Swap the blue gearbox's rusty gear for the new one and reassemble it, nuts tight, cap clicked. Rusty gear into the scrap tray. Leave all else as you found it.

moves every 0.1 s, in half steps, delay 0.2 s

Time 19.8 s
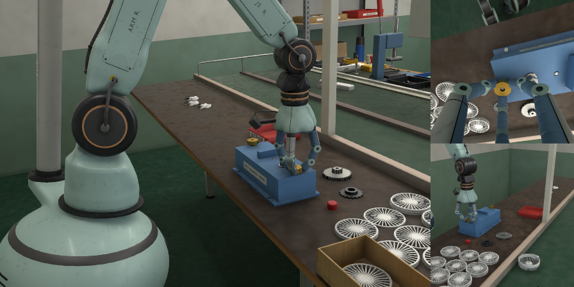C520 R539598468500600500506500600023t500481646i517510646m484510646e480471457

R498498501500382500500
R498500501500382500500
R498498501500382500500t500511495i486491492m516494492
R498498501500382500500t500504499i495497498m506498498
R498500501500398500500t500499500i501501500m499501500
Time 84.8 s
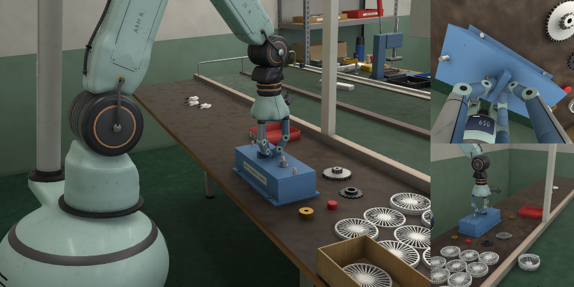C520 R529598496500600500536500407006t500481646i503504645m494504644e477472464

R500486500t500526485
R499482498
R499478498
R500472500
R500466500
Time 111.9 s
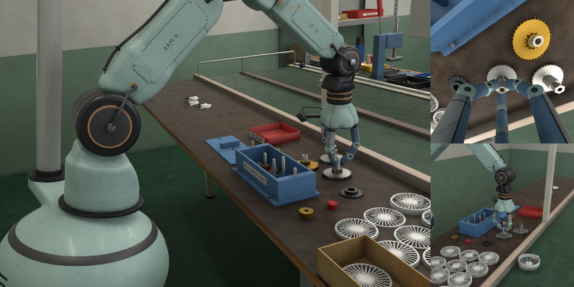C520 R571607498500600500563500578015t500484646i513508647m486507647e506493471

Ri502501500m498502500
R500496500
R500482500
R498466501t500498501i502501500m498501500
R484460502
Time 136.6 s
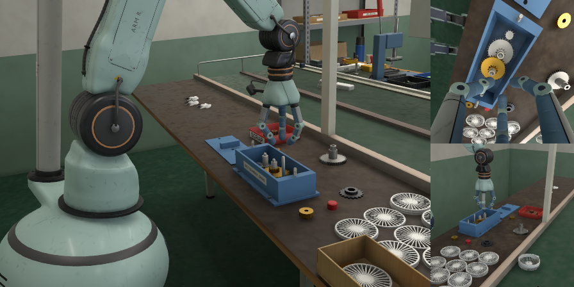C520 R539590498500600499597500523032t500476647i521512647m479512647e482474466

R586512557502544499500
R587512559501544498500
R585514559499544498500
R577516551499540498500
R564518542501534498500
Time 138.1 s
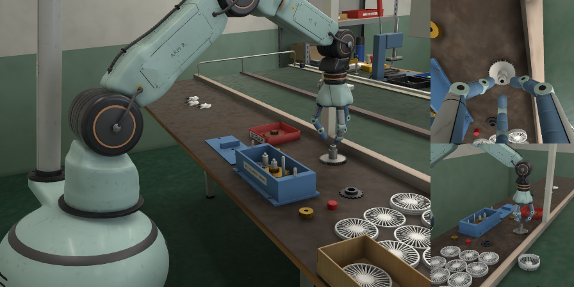C520 R575602523500600500592500460032t500476647i521512647m479512647e508502482

R500540500
R500532500
R500522500
hold
R498504501
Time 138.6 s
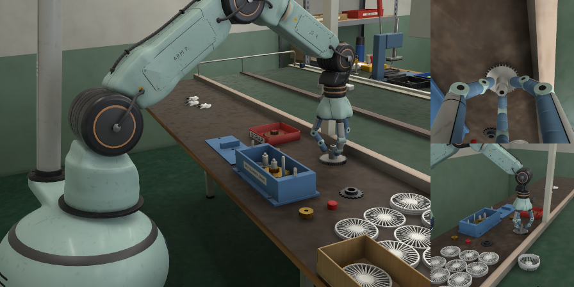C520 R576610523500600500592500460032t500476647i521512647m479512647e510506483

Rt500505500i496497500m505497500
R500500500
Rt500505500i496498500
Rt500505500i495498500m505497500
Rt500505500i495498500m505497500
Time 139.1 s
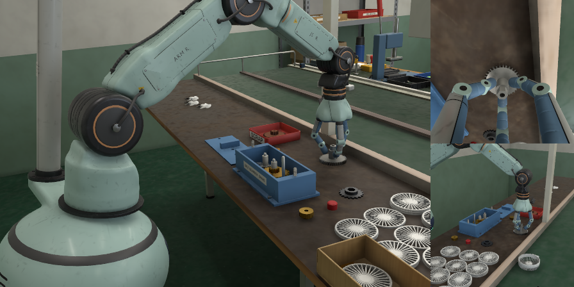C520 R575610523500600500592500460024t500481647i518510647m483510647e510506483

Rt500501500i495497500m501499500
Rt500502499i498499499m503498498
Rt500507497i493495496m510494495
Rt500512494i488492492m515491491
Rt500511495i489493494m514492493
hold
R500496500
R500490500
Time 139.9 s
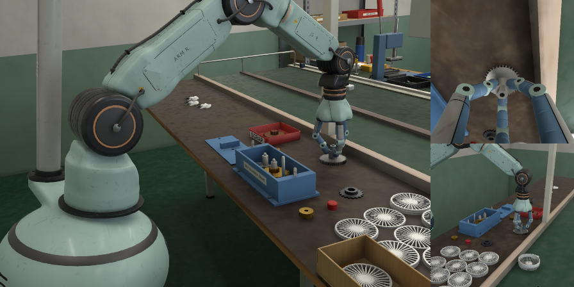C520 R575610523500600500592500460018t500483647i514509646m485509647e510506483

R498480499i488493494m513491493
R492468492500502500500t500512495i486492493m515490492
R477460475500512500500t500513494i485491491m516489490
R459454457500524500500i484491491m517489490
R444452441500532500500t500514493
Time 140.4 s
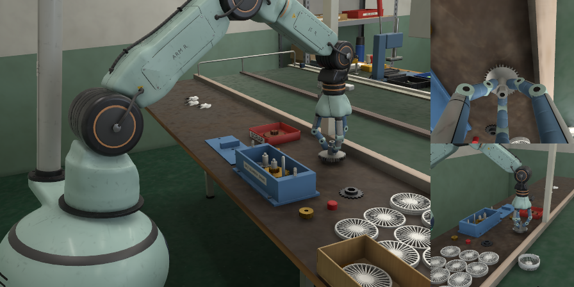C520 R572604519500600500589500455017t500483647i514509646m485509647e507501481

R436452433500536500500
R433456430500536500500
R431456430501536502500
R431456430499536502500
R430456428499538502500
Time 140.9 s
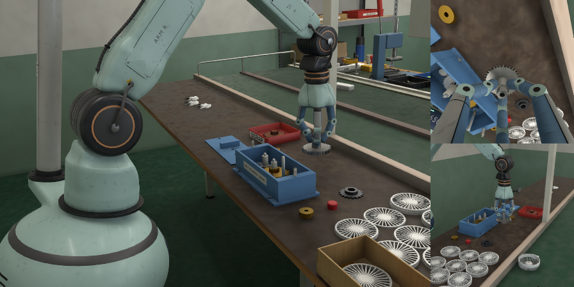C520 R554592501501600501570500428017t500484647i514509646m485509647e492481470

R431460430499538502500
R433466431498536501500
R442478439498534501500
R455490452499528502500i485490491
R473504470499516502500
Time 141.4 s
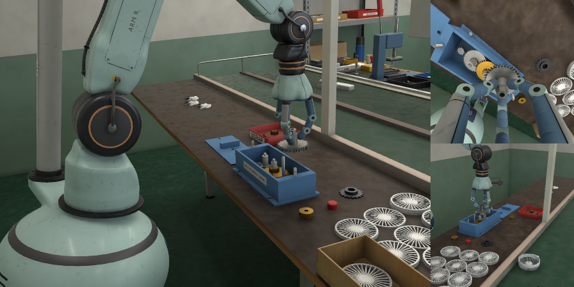C520 R538584485501600500545500411017t500484647i514509646m485509647e473469458

R486516485
R495512495
hold
hold
R500504500
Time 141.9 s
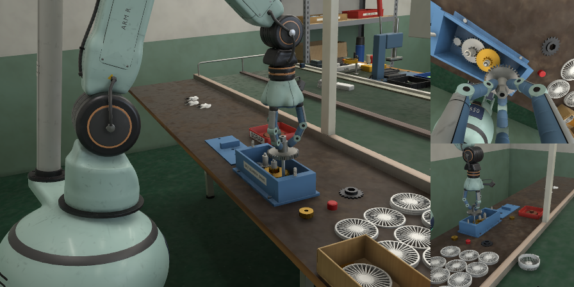C520 R534586480500600500539500408017t500483647i514509646m485509647e471468457

R500512500500498500500
R500516500
R500522500
R500534500
R500544500
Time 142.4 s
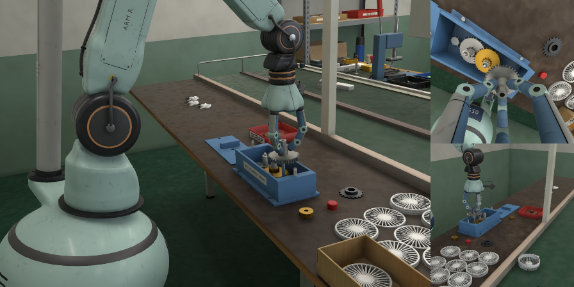C520 R534590480500600500539500408017t500483647i514509646m485509647e474469458

R498540501
R500532500
R500526500
R500518500
R498510501
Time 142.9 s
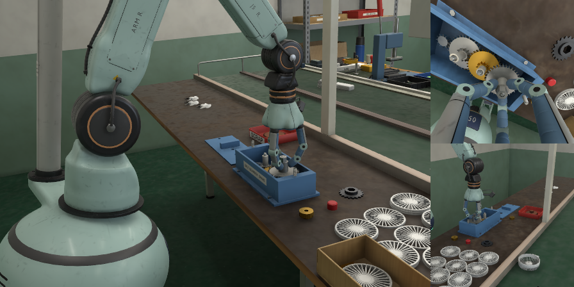C520 R534601480500600500539500408017t500484647i514509646m485509647e480472461

hold
hold
R500498500
hold
hold
hold
R500498500i485489491m516488490
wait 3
R500500500t500509496i489492494m512492494
R500502500t500503499i497498499m504498499
Rt500499500i501501500m499501500
R500504500t500497500i503502500m497502500
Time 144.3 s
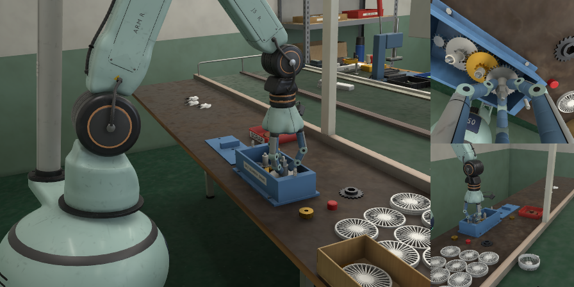C520 R534602480500600500539500408018t500483647i515509647m485509647e481473461

Rt500495500i504502500m495503500
Rt500494499i506503499m494503499
Rt500496500i504502500m496502500
Ri502501500m499501500
R498496501
R500486500
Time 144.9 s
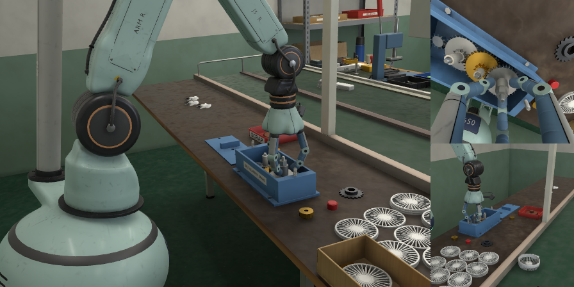C520 R534602480500600500539500408032t500476646i520512646m479512647e481473461

R500476500
R500464500
R498458501
R497456505
R496460516t500495500i505503500m495502500
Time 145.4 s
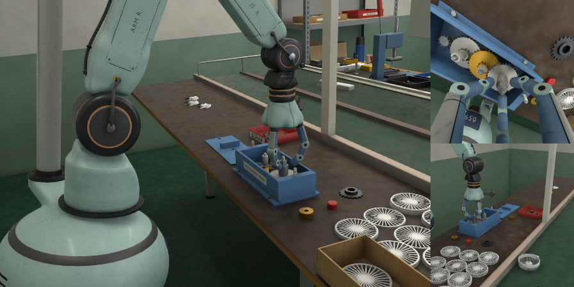C520 R534595480500600500539500408031t500476647i520512646m480512647e476470459

R486474539500500500500
R477488565i504502500
R470500585
R466504595500502500500
R465506597
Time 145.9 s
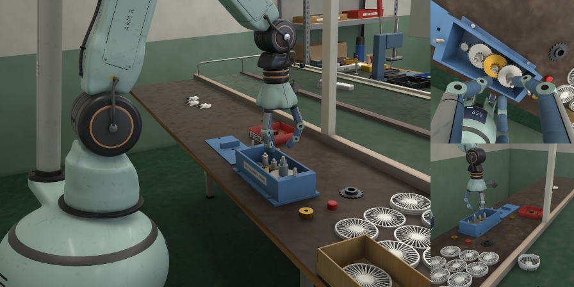C520 R529589494500600499539499408041t500471647i525514647m475514647e472469461

R463506600502502501500
R462506600502502501500
R463506600
R465508599502502501500
R465512599
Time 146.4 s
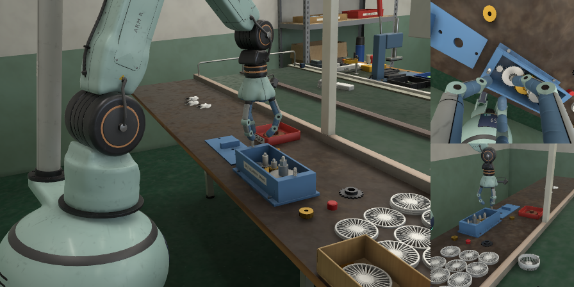C520 R520590518500600499538499407041t500471647i525514647m475514647e474473470

R465520599502502499500
R465526597
R466530593
R467532588502502501500
R473532574
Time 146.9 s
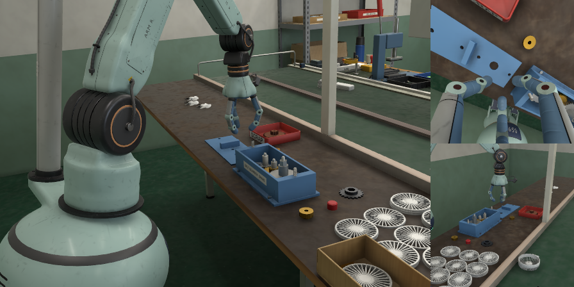C520 R510596547500600499537499407041t500471647i525514647m475514647e477481486

R480530555
R489532534
R494532516
R498520507
hold
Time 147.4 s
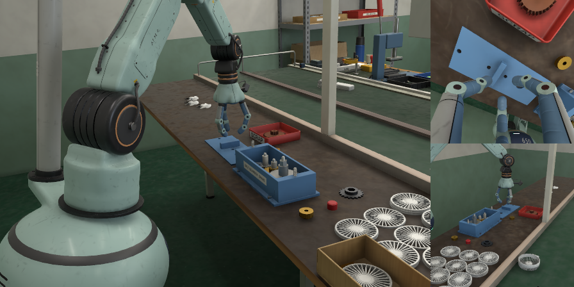C520 R505605560500600500536500407041t500471647i525514647m475514647e478489497

hold
R501502498
R501518498500502500500
R500534500500504500500
R500536500
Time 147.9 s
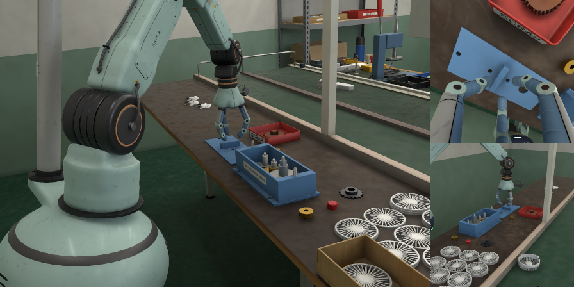C520 R505607560500600500535500406041t500471647i525514647m475514647e478490497

R500530500
R500516500
hold
hold
Rt500506500i496498500m506497500
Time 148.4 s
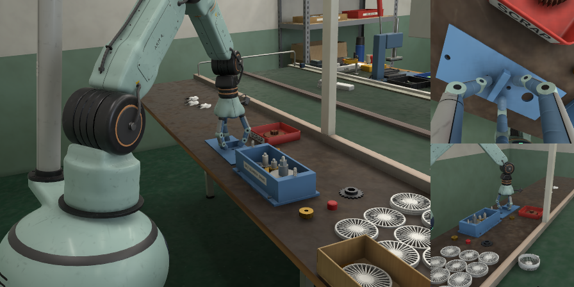C520 R505613560500600500534500406041t500471647i525514647m475514647e479493500

hold
Ri496498500
Rt500506500i496497500m506497499
Rt500505500i496497500m506497499
Rt500501500i496497500m505497500
Ri496498500m504497500
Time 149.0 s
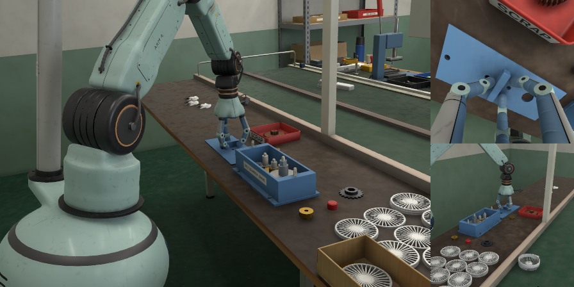C520 R505613560500600500534500406026t500478647i519511647m483510647e479493500

Ri496498500m504497500
Rt500500499i496498500m505497500
Ri495498500m505497500
Ri495498500m505497500
Ri495497500m505497500
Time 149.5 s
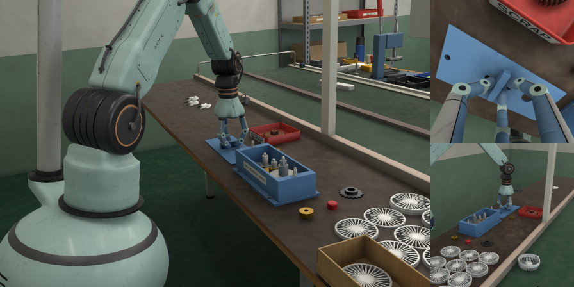C520 R505613560500600500534500406019t500477647i514508647m488507647e479493500

Ri495497500m501499500
Ri495497500m500500499
Ri495497500
Rm502499499
Rt500511496i488492491m514491492
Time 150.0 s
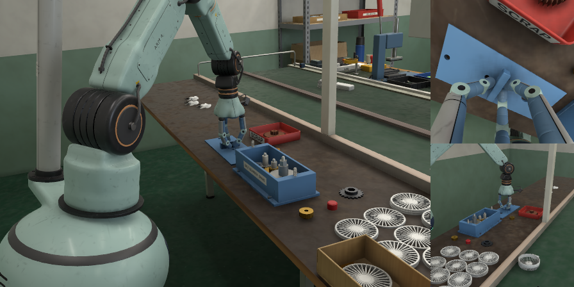C520 R505613560500600500534500406012t500477647i508505647m491505647e479493500

Rt500521490i477486480m526485481
Rt500528484i470482470m532481471
Rt500526485i471482472m530482472
Rt500526485i471482472m530482472
R500494500
R500488500
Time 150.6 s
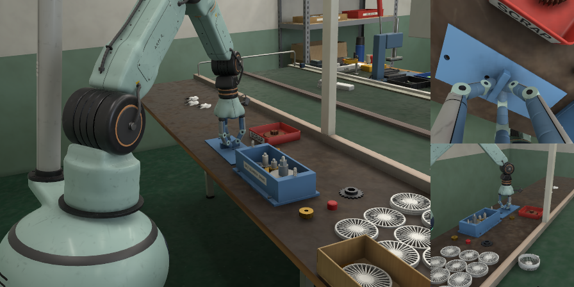C520 R505613560500600500534500406005t500480646i505503646m495503645e479493500

R500474500
R500460500
R500438500
R500422500
R500416500
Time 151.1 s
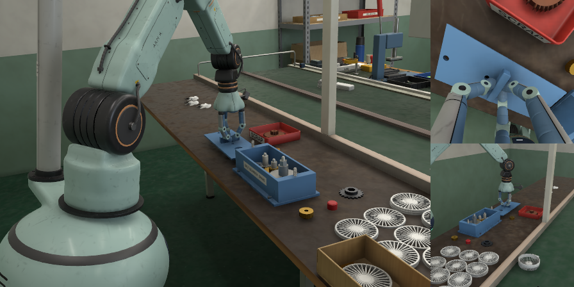C520 R505603560500600500534500406005t500480646i505503646m495503645e478489496

R499422496
R504442484
R512462470
R521478448
R526488430
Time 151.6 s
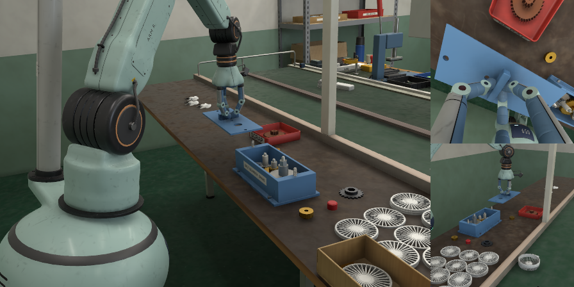C520 R507587556500600501534501406005t500480646i505503646m495503645e475481488

R528494422
R528496422
R527496424
R527496424
R528496422
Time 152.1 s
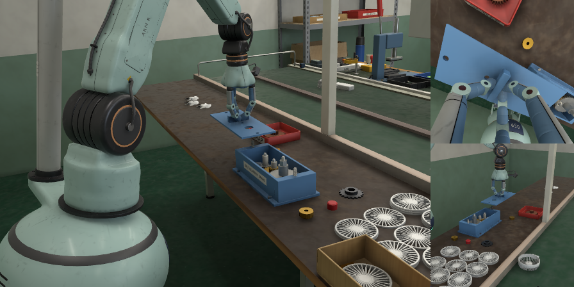C520 R513586537500600501534501406005t500480646i505503646m495504645e474475476

R528494422498498499500
R528494424
R528496424
R528496422
R528496422
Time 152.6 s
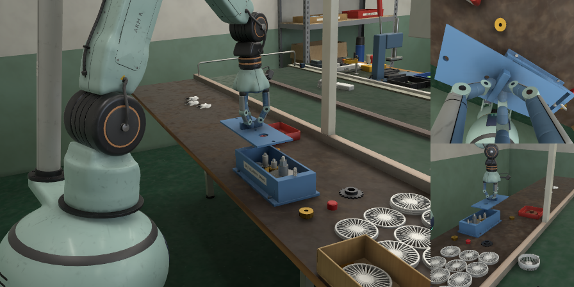C520 R522585514500600500535500406005t500480646i505503646m495504645e472470466

R526498428
R524500437
R517502456
R509504473
R506506484
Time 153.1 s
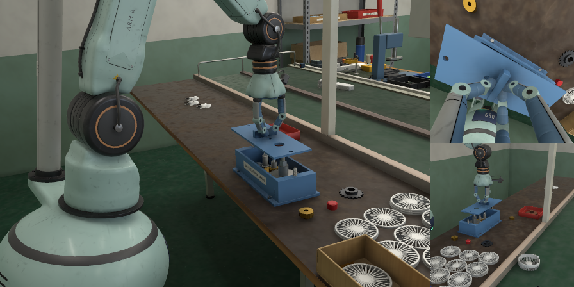C520 R528586497500600500535500406005t500480646i505503646m495504645e471468460

R504510491500498500500
R503512495
R501512498
R499506498
hold
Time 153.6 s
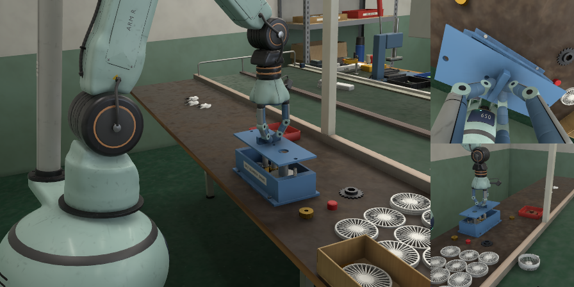C520 R529589495500600500536500407005t500480646i505503646m495504645e472469461

R500498500
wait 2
R498502501498502501500
R499508502498502499500
R499510502498502499500
R498510501498502499500
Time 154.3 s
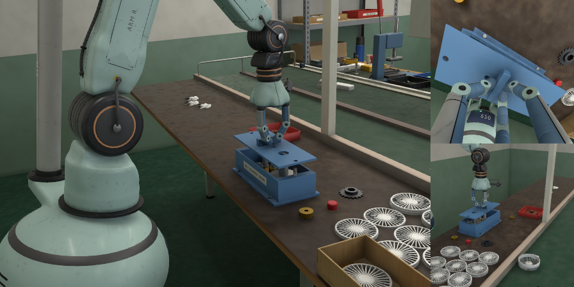C520 R529590495501600499535499406005t500480646i505503646m495504645e473470462

R498510501
R498510501498500501500
R500510500
R500510500
R500512500t500525486
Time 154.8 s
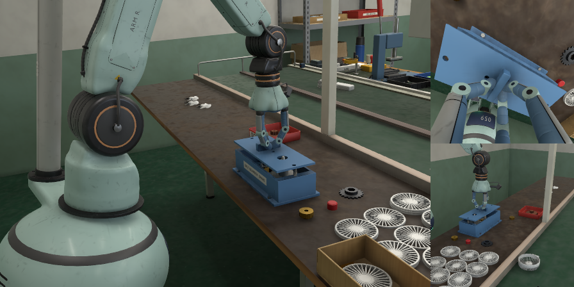C520 R528593496501600497534497406005t500480645i505504646m495504645e475471463

R501512502
R501512502
R499514502
R499518502
R498522501
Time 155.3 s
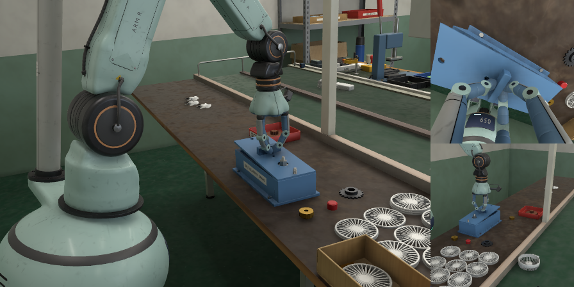C520 R529595496501600498534498406005t500481644i505505646m495505645e476471464

hold
R500520500
R500520500
hold
hold
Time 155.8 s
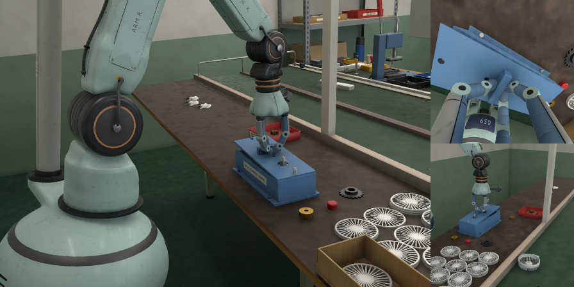C520 R529597496501600498534498406005t500481644i505505646m496505645e477472465

hold
R498502499500498500500
hold
R496500499500498500500
hold
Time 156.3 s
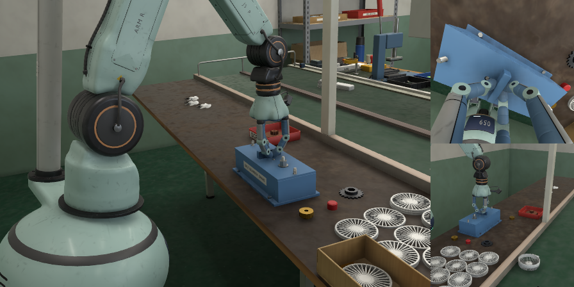C520 R529598496501600498535498406005t500481645i505504646m496504645e477472465

R495502497500498500500
hold
R498500499
R498500499499502502500
R498502501
